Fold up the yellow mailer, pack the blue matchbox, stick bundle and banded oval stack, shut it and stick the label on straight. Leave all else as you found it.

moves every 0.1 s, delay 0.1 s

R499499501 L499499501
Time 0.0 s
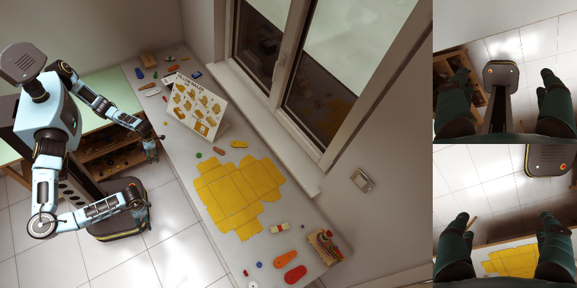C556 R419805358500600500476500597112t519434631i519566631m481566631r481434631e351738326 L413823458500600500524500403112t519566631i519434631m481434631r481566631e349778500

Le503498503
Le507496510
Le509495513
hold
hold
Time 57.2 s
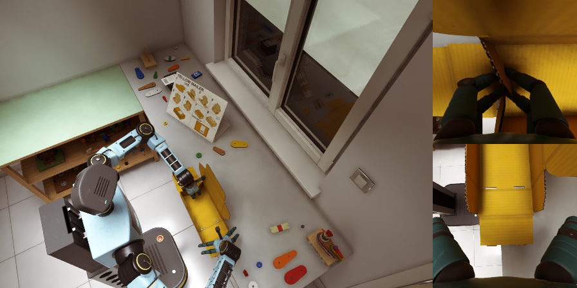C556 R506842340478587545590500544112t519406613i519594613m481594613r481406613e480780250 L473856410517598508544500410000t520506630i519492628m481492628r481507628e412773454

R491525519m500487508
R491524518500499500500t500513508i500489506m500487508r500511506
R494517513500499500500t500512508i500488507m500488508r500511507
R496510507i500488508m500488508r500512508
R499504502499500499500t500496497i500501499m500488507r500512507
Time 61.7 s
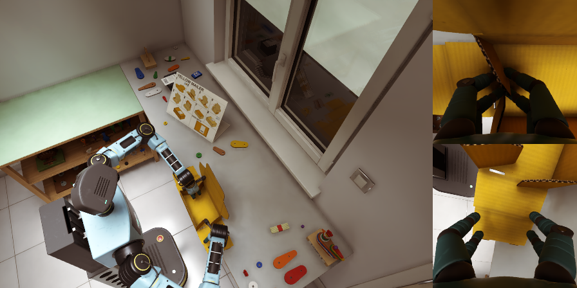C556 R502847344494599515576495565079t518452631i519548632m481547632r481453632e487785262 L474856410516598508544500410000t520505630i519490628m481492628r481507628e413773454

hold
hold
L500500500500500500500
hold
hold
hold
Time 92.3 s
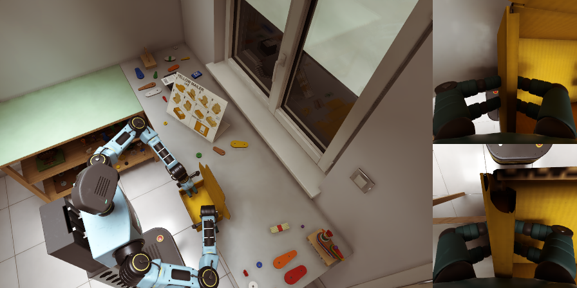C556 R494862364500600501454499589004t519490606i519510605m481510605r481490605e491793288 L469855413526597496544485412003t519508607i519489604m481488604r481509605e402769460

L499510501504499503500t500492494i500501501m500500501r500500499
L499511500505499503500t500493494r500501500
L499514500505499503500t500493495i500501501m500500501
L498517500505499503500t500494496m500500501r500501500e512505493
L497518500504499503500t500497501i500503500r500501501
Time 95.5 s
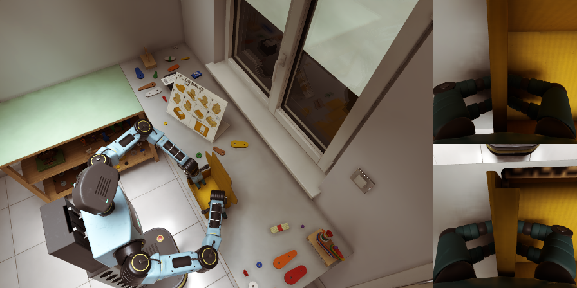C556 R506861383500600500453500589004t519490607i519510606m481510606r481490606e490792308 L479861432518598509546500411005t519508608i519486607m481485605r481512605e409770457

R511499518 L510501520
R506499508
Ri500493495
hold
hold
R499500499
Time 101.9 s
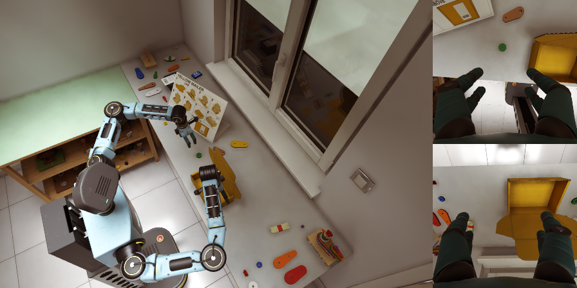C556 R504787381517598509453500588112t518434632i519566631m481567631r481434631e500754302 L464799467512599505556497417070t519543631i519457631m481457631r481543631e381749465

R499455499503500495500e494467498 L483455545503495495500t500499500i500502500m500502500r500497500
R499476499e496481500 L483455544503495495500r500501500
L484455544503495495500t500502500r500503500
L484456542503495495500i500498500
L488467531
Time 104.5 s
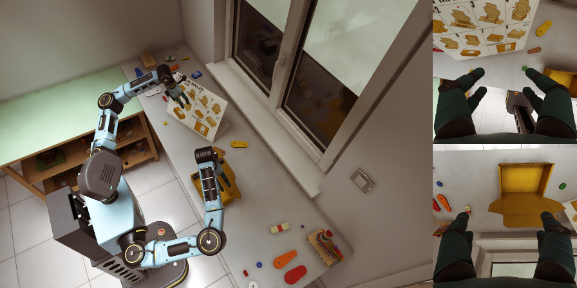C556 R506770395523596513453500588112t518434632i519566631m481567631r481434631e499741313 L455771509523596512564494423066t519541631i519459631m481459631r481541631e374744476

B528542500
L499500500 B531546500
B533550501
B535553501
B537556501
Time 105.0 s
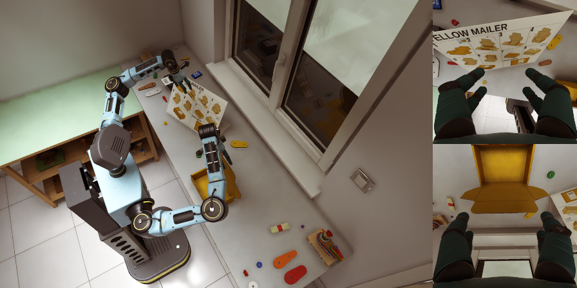C556 R508770424523596513452500588112t518434632i519566631m481567631r481434631e501741341 L457771539523596513564494424066t519541631i519459631m481459631r481541631e376744504

B538558501
B539559501
B540560501
B540560501
B540560501
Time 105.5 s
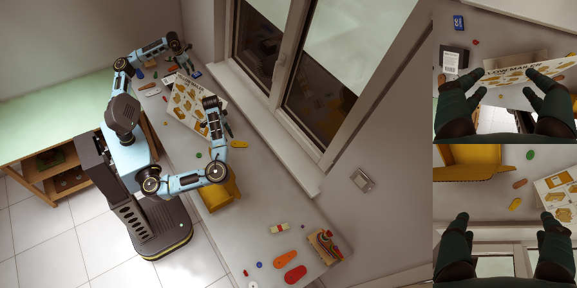C556 R511770463523596513452500588112t518434632i519566631m481567631r481434631e505741379 L460771577523596512565494424066t519541631i519459631m481459631r481541631e379744542

B540560501
B539559500
B537556500
B535553501
B534551501
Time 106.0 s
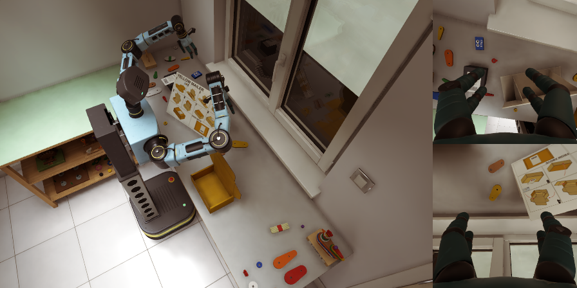C556 R514770501523597513452500588112t518434632i519566631m481567631r481434631e508741417 L463771615523596512565494424066t519541631i519459631m481459631r481541631e382744580

B532548501
B529543501
B525538501
R499499496500500500500 B522534500
R499499496 B519529500
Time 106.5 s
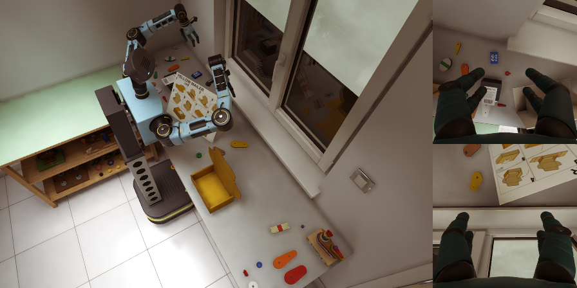C556 R516770530523597513452500588112t518434632i519566631m481567631r481434631e510741447 L465771644523596512565494424066t519541631i519459631m481459631r481541631e384744609

B516523500
B512518500
B508512500
B504506500
hold
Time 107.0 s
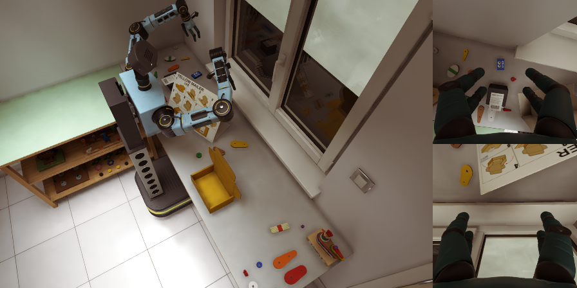C556 R517770542523597512452500588112t518434632i519566631m481567631r481434631e512741461 L466771656523596512565494424066t519541631i519459631m481459631r481541631e385744623

hold
hold
hold
L500504500
L503521499499500503500
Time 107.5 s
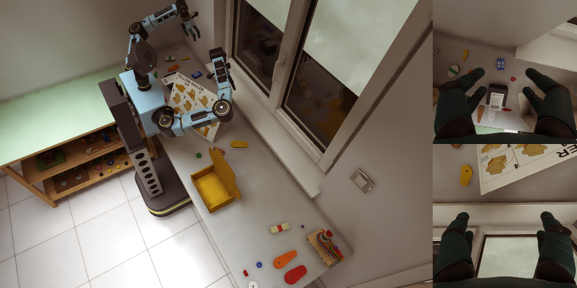C556 R517770542523597513452500588112t518434632i519566631m481567631r481434631e512741462 L466771656523596513565494424066t519541631i519459631m481459631r481541631e385744624

L505541498497500505500
L508555498496501507500
L508561498496501507500
L508562499496501507500
L508562499497501507500
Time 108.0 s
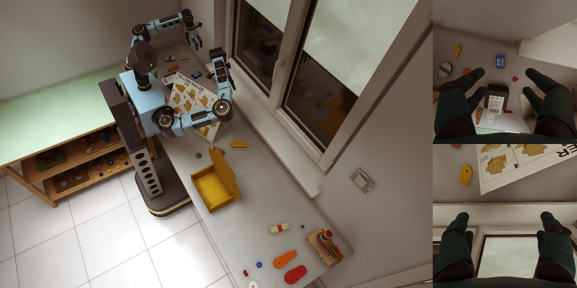C556 R517770542523597513452500588112t518434632i519566631m481567631r481434631e512741462 L468791656515599508565496424066t519541631i519459631m481459631r481541631e388748625

L508561498497501507500
L509561498497501507500e528514499
L508561498496500507500e530515497
L508558499497500506500
L505540498498500504500
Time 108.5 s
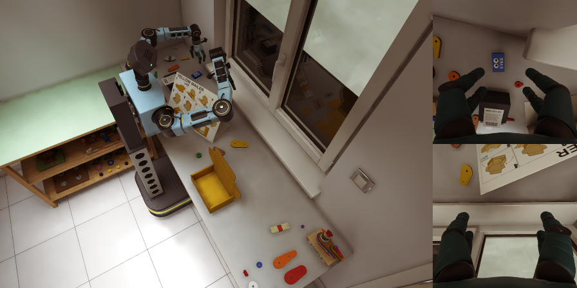C556 R517770542523597513452500588112t518434632i519566631m481567631r481434631e512741462 L472820655502600501564499423066t519541631i519459631m481459631r481541631e399755624

hold
hold
L499499499
hold
L498502500
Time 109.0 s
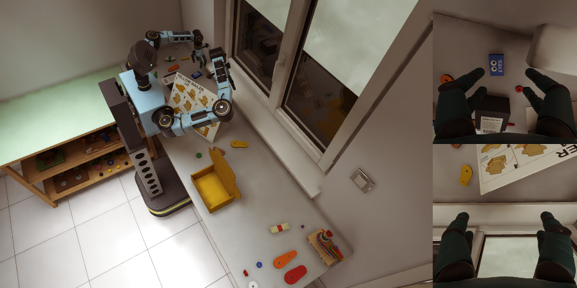C556 R517770542523597513452500588112t518434632i519566631m481567631r481434631e512741462 L473827655500600500564500423065t519541631i519459631m481459631r481541631e404758624

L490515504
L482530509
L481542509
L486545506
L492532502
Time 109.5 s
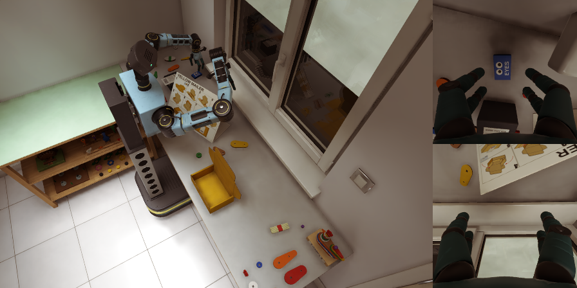C556 R517770542523597513452500588112t518434632i519566631m481567631r481434631e512741462 L468838658500600500564500423065t519541631i519459631m481459631r481541631e402762624

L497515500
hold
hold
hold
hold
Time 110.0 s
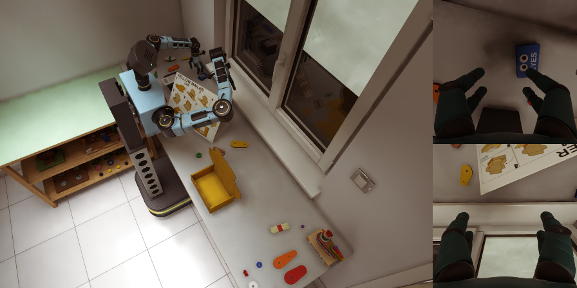C556 R517770542523597513452500588112t518434632i519566631m481567631r481434631e512741462 L467845659500600500564500423065t519541631i519459631m481459631r481541631e403765624

hold
L502477494500499500500
L504459489500498500500
L504462487500497500500
L502482489
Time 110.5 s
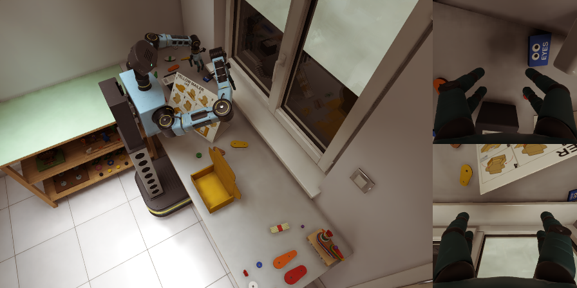C556 R517770542523597513452500588112t518434632i519566631m481567631r481434631e512741462 L468836657501600500565500424065t519541631i519459631m481459631r481541631e401762624

L501515493
L501537497
L500535498
L499518498
hold
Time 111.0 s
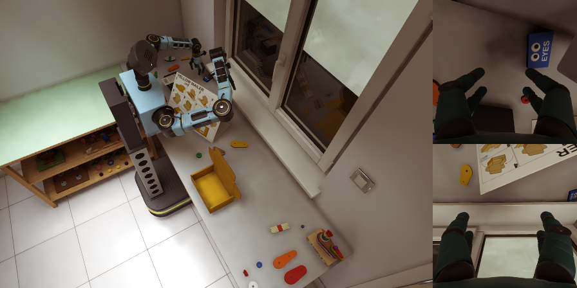C556 R517770542523597513452500588112t518434632i519566631m481567631r481434631e512741462 L469844655500600499566500425065t519541631i519459631m481459631r481541631e402764624

hold
hold
L502501494505500495500
L505502488510501489500
L505502484513502486500e471492504
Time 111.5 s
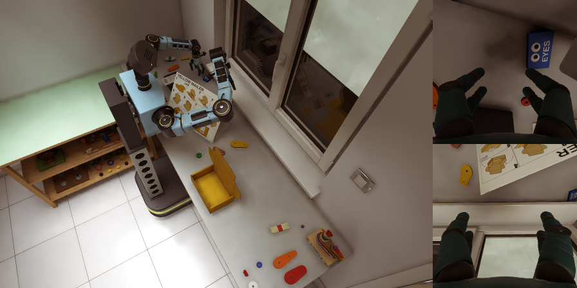C556 R517770542523597513452500588112t518434632i519566631m481567631r481434631e512741462 L469845654503600503566500425065t519541631i519459631m481459631r481541631e401765624

L506501482513502484500
L506502482513503484500
L508503482513503484500
L509504484513503484500
L511505486512503484500
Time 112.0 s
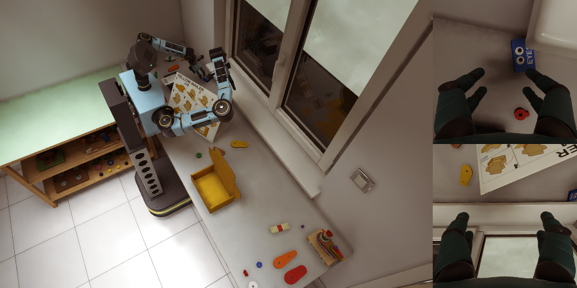C556 R517770542523597513452500588112t518434632i519566631m481567631r481434631e512741462 L473846648527593523563501423065t519541631i519459631m481459631r481541631e389763625

L513506487512503484500
L516506489512503484500
L518507490513504483500
L517507492512504484500
L512505494508503489500
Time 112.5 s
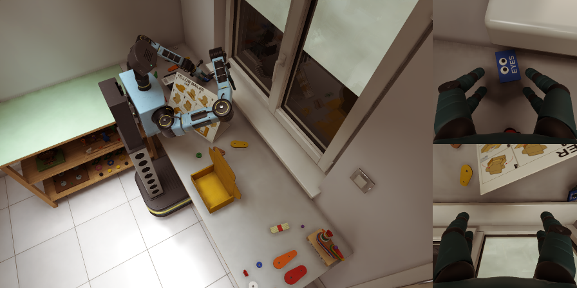C556 R517770542523597513452500588112t518434632i519566631m481567631r481434631e512741462 L480849643550578538560500420065t519541631i519459631m481459631r481541631e386767625

L506501497504501494500
hold
hold
L499499499
L500500499
L502502502
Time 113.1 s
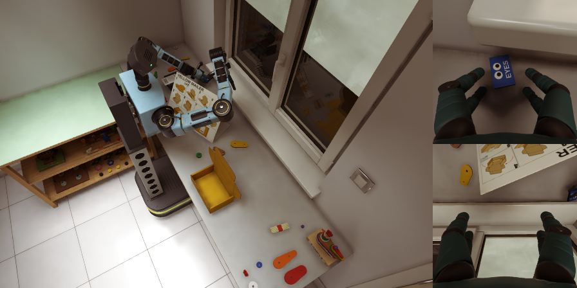C556 R517770542523597513452500588112t518434632i519566631m481567631r481434631e512741462 L482850642557572540558500419065t519541631i519459631m481459631r481541631e386769625

L506505504
L508507506
L508507507
L508507507500501500500
L507506506
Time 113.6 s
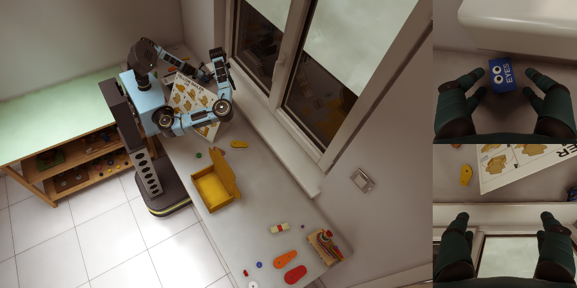C556 R517770542523597513452500588112t518434632i519566631m481567631r481434631e512741462 L485852644556572540558500419065t519541631i519459631m481459631r481541631e390771624

L504504504
hold
L500500500
hold
Lm500499500
Lt500494500i500506500m500506500r500494500
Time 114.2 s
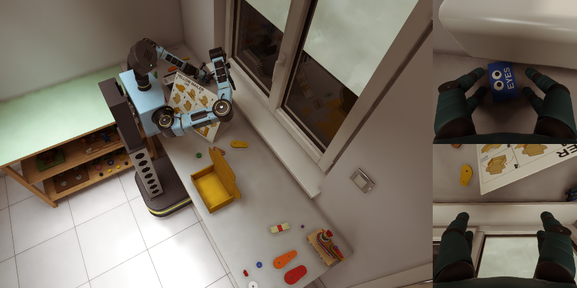C556 R517770542523597513452500588112t518434632i519566631m481567631r481434631e512741462 L487854646557572540558500418065t519541631i519459631m481460631r481541631e392772624

Lt500488500i500512500m500512500r500488500
Lt500488500r500488500
Lt500495500i500510500m500512500r500489500
Lt500495500m500505500r500495500
Lm500501500r500499500
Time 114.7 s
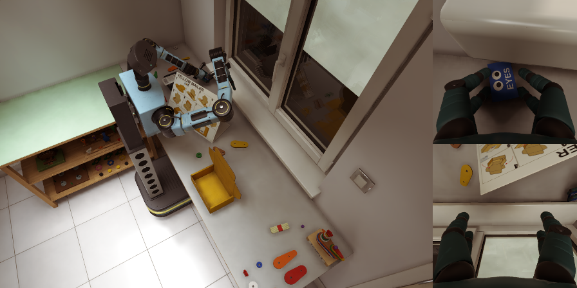C556 R517770542523597513452500588112t518434632i519566631m481567631r481434631e512741462 L487854646557572540558500418042t519529631i519471631m481468631r481529631e392772624

Lt500496499i500505499m500506499r500495499
Lt500493498i500511497m500513497r500488497
Lt500491497i500514496m500518496r500483496
Lt500494498i500509497m500515497r500486497
Lt500505501i500493501m500506500r500498500
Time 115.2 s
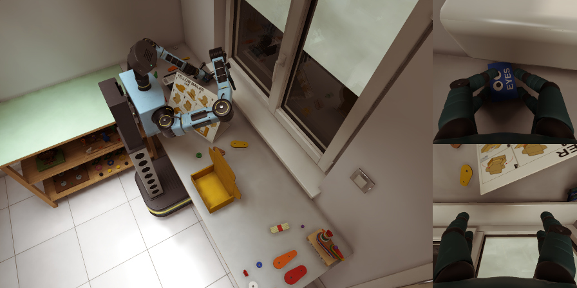C556 R517770542523597513452500588112t518434632i519566631m481567631r481434631e512741462 L487854647557572540558500418020t519520629i519483629m481469631r481527631e392772624

Lt500507502i500489503m500507500
Lt500506502m500508500
Lm500509500r500496500
L498500499m500510499r500495500
L492500499499500501500m500510499r500494500
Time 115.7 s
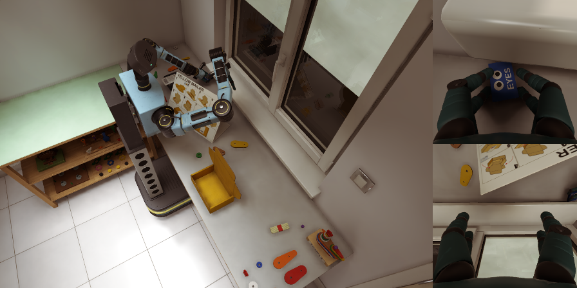C556 R517770542523597513452500588112t518434632i519566631m481567631r481434631e512741462 L487854647557572540558500418035t519526631i519474631m481470632r481529631e392772624

L484499500499500502500m500511498
L477499504497500503500r500492499
L474499508496500505500m500510498r500490498
L472500513495500507500m500510498
L472500514495500508500m500511498r500489498e488488501
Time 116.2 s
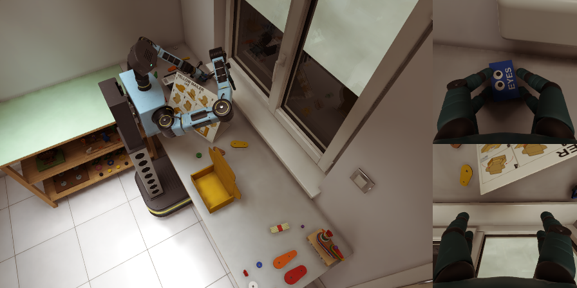C556 R517770542523597513452500588112t518434632i519566631m481567631r481434631e512741462 L479854649553576537558500418036t519526631i519474631m481472632r481531632e387770625

L472500515494500508500r500488498e490487501
L473500514494500509500m500511497r500487497
L474500514493500510500m500512497r500486497
L476500512493500510500r500485497
L484500507r500485497
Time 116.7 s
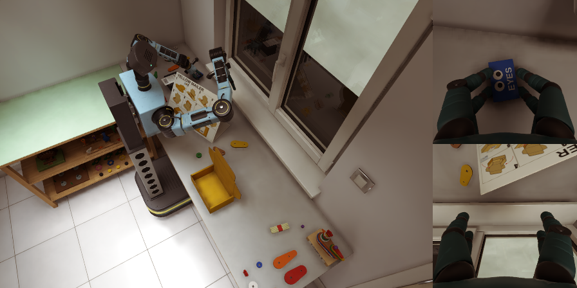C556 R517770542523597513452500588112t518434632i519566631m481567631r481434631e512741462 L467854655542586530558500418036t519526631i519474631m481472632r481530632e381765625

Lm500513497r500485496
Lr500484496
hold
Lm500514496r500483496
Lt500507500i500494500m500508497r500489497
L500499499500500501500t500512500i500488500m500501498r500496498
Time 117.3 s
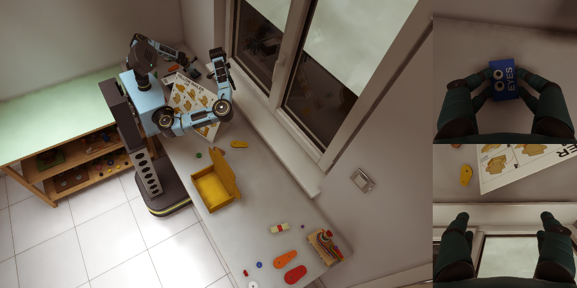C556 R517770542523597513452500588112t518434632i519566631m481567631r481434631e512741462 L464855657539588527558500418036t519526631i519474631m481472631r481529632e380764625

L500499499499499502500m500499498r500498498
L500500500497498504500m500499499r500500499
L501500501494496507500m500498500r500502499
L501500501492495510500m500498500r500503500
L502501501491495512500m500497500r500504500
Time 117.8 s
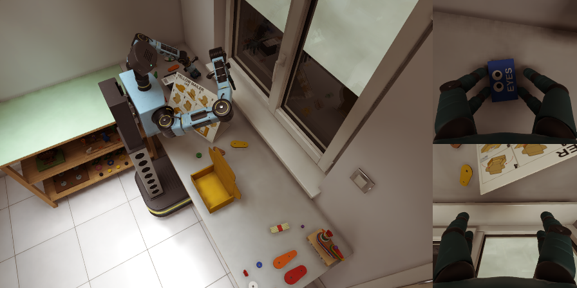C556 R517770542523597513452500588112t518434632i519566631m481567631r481434631e512741462 L464855657532592524560500420059t519538631i519462631m481468630r481530630e383764625

L502501501491495512500m500495501r500506501
L502501501490496512500m500495501r500506501
L501501501490496512500m500495501r500505501
L501502501490497512500m500496501
L501502501490498512500m500496500
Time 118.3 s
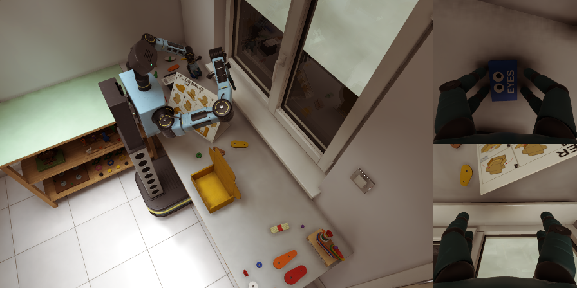C556 R517770542523597513452500588112t518434632i519566631m481567631r481434631e512741462 L464856658513599511566500424059t519538631i519462631m481463631r481537631e394764625

L501502500490498512500
hold
L501500499497499504500m500499500
Lm500501500
hold
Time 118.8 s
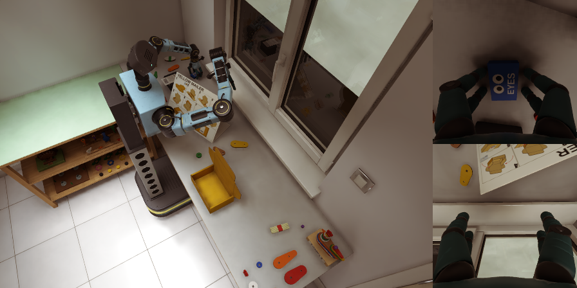C556 R517770542523597513452500588112t518434632i519566631m481567631r481434631e512741462 L464857658500600500567500426059t519538631i519462631m481460631r481538631e405768623

Lm500502500
Lt500495500i500505500m500505500r500495500
Lm500505500
Lt500495500i500505500m500505500
Lt500495500i500505500m500505500r500495500
Lt500495500i500505500m500505500r500495500
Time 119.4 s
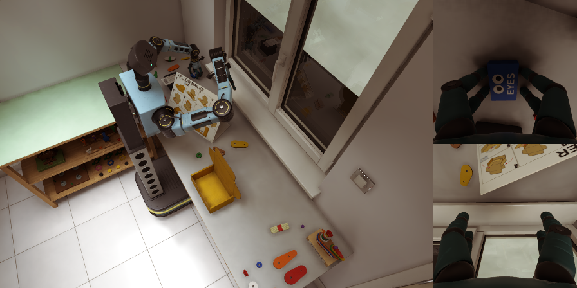C556 R517770542523597513452500588112t518434632i519566631m481567631r481434631e512741462 L465857658500600500567500426052t519533631i519466631m481465631r481535631e405768623

Lt500495500i500505500m500505500r500495500
Lt500495500i500505500m500505500r500495500
Lt499500500i500501500m500505500r500495500
Lt500501500m500499500r500498500
Lt500495499i500508499m500507499r500492499
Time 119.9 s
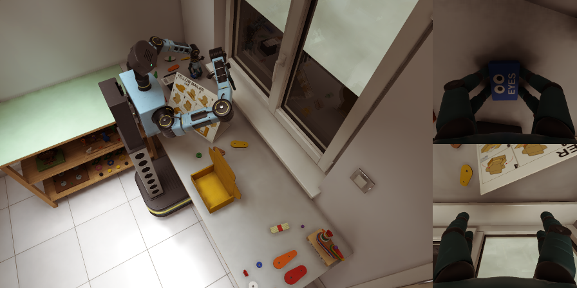C556 R517770542523597513452500588112t518434632i519566631m481567631r481434631e512741462 L465857658500600500567500426043t519529631i519469631m481470631r481530631e405768623

Lt500489497i500516496m500515496r500485496
Lt500485496i500522494m500522494r500479494
hold
hold
L499485498
L499468499
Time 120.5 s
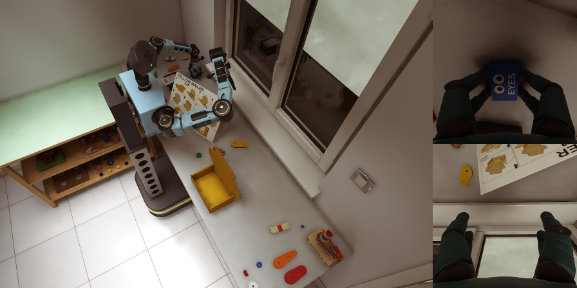C556 R517770542523597513452500588112t518434632i519566631m481567631r481434631e512741462 L464857658500600500567500426040t518527630i519470631m481471631r481528631e405768623

L499452499
L500443499
Re500501502 L500438498e488474503
L500440498
L499458498
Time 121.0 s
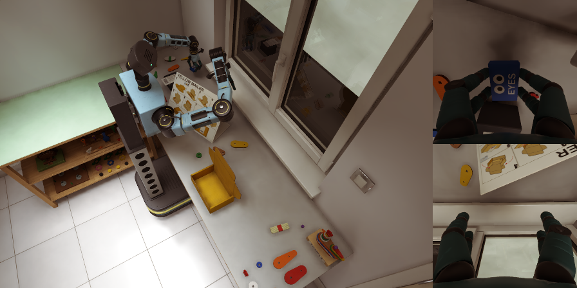C556 R517770542523597513452500588112t518434632i519566631m481567631r481434631e512741462 L464838658500600500567500426040t518527630i519471631m481471631r481528631e399759625

L499478499
hold
L500498499
hold
L499496496
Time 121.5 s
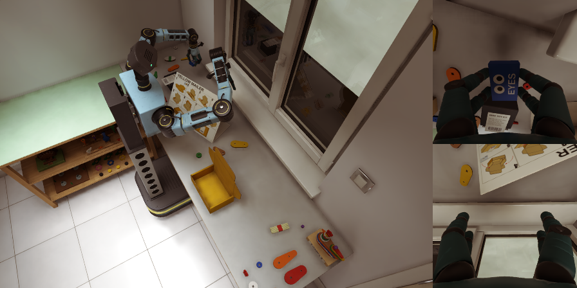C556 R517770542523597513452500588112t518434632i519566631m481567631r481434631e512742462 L464827658500600500567500426040t518527630i519471631m481471631r481528631e397755625

L493483486501502498500
L487468475503504496500
L483458467503505495500
L481455464503505495500
L481455463503505496500
